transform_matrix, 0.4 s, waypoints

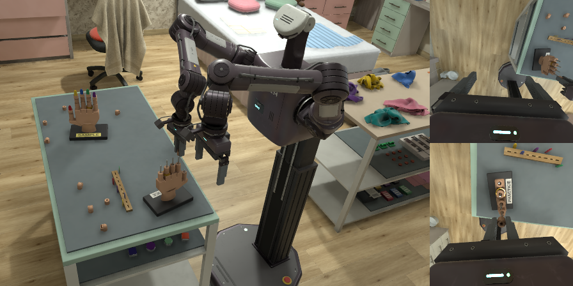R 454 -64 1083, 0 0 -100, 13 -99 0, 19. L 526 246 1266, 0 0 -100, 0 -100 0, 110. Base. Camera 1016 954 1978, -47 -66 -59, -85 51 10
right matrix: 0.992 0.127 0.003 0.454 0.127 -0.992 0.000 -0.064 0.003 0.001 -1.000 1.083; gripper: 0.019
left matrix: 1.000 -0.001 -0.001 0.526 -0.001 -1.000 -0.001 0.246 -0.001 0.001 -1.000 1.266; gripper: 0.110
base: 0.000 0.000 0.000

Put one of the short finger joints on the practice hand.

right matrix: 0.992 0.127 0.003 0.454 0.127 -0.992 -0.001 -0.066 0.002 0.001 -1.000 1.082; gripper: 0.000
left matrix: 1.000 -0.001 -0.002 0.526 -0.001 -1.000 -0.001 0.246 -0.002 0.001 -1.000 1.266
